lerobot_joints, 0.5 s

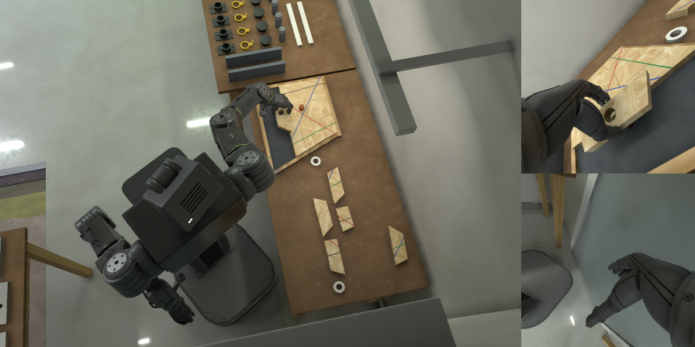R joints -60 4 -2 136 -1 -58 5, 128 -197 93, -32 0 -95, 95 0 -32, 81, tips 13 -10 103, 18 89 104, 3 90 105, -11 90 102, -24 88 86. L joints -55 8 76 52 106 -45 -75, -228 590 72, -1 0 -100, -51 -86 0, 43, tips 13 -10 105, 19 -66 105, 5 -66 105, -8 -36 47, -18 -35 43. Torso joints 927. Base. Camera 433 -44 1645, -30 23 -93, 66 76 -3
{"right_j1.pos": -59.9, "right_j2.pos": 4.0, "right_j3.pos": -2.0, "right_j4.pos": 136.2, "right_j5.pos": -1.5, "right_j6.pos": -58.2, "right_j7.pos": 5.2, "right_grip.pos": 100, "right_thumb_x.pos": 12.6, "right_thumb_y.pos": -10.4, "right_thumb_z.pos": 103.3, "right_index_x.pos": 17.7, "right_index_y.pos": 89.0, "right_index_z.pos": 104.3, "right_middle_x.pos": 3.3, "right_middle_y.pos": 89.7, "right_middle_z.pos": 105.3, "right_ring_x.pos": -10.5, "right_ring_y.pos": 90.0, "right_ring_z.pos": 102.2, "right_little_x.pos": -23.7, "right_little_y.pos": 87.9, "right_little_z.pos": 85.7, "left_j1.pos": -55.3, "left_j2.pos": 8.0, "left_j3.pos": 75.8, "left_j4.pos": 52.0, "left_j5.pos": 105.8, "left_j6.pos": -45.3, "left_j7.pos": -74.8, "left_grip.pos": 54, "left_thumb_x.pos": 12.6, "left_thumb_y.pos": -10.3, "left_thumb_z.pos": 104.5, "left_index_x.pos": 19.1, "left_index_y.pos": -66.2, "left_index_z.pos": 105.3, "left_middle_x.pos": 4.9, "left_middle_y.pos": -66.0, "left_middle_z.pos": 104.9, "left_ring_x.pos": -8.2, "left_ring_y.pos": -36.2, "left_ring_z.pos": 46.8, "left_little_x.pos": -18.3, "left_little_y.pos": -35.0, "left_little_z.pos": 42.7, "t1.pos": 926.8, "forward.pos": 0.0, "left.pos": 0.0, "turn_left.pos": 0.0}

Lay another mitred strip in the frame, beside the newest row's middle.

{"right_j1.pos": -59.9, "right_j2.pos": 4.0, "right_j3.pos": -2.0, "right_j4.pos": 136.2, "right_j5.pos": -1.5, "right_j6.pos": -58.2, "right_j7.pos": 5.2, "right_grip.pos": 100, "right_thumb_x.pos": 12.5, "right_thumb_y.pos": -10.3, "right_thumb_z.pos": 103.3, "right_index_x.pos": 17.8, "right_index_y.pos": 89.0, "right_index_z.pos": 104.3, "right_middle_x.pos": 3.3, "right_middle_y.pos": 89.6, "right_middle_z.pos": 105.3, "right_ring_x.pos": -10.6, "right_ring_y.pos": 89.9, "right_ring_z.pos": 102.2, "right_little_x.pos": -23.7, "right_little_y.pos": 87.8, "right_little_z.pos": 85.8, "left_j1.pos": -54.7, "left_j2.pos": 8.9, "left_j3.pos": 76.3, "left_j4.pos": 49.4, "left_j5.pos": 106.7, "left_j6.pos": -47.2, "left_j7.pos": -76.6, "left_grip.pos": 36, "left_thumb_x.pos": 15.9, "left_thumb_y.pos": -46.8, "left_thumb_z.pos": 93.4, "left_index_x.pos": 17.8, "left_index_y.pos": -47.2, "left_index_z.pos": 101.3, "left_middle_x.pos": 4.5, "left_middle_y.pos": -47.1, "left_middle_z.pos": 98.8, "left_ring_x.pos": -8.3, "left_ring_y.pos": -36.4, "left_ring_z.pos": 46.6, "left_little_x.pos": -18.1, "left_little_y.pos": -35.0, "left_little_z.pos": 42.7, "t1.pos": 926.8, "forward.pos": 0.0, "left.pos": 0.0, "turn_left.pos": 0.0}
